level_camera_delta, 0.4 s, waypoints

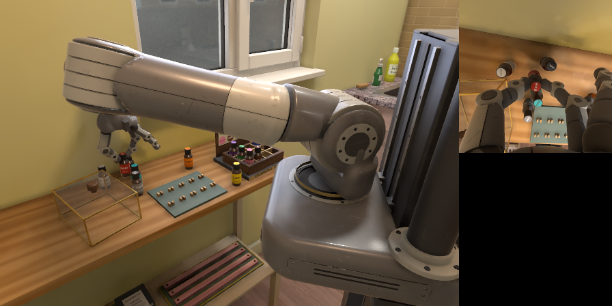R -349 440 862, -8 98 16, 71 -6 70, 15, tips 0 -20 175, 30 109 169, 0 18 178, -30 109 168. Base. Camera 543, 0 45 89, 100 1 0

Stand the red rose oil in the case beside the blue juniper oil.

R553428498500517500485t500518493i500488507m500471486r500488507 B501500500
